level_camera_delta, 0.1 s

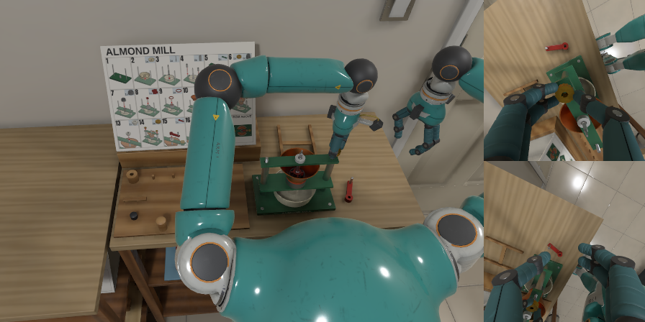R 441 666 628, 0 100 0, 53 1 -85, 42, tips 0 -30 145, 12 29 147, -12 29 147. L 259 693 622, 1 100 2, -42 3 -91, 20, tips 0 21 145, 12 -17 146, -12 -15 147. Base. Camera 890, 2 77 64, 100 -2 0

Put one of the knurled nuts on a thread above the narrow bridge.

R500500500t500500500i500500500m500500500 L499511501501500500485t500490497i500508497m500507498 B500500500
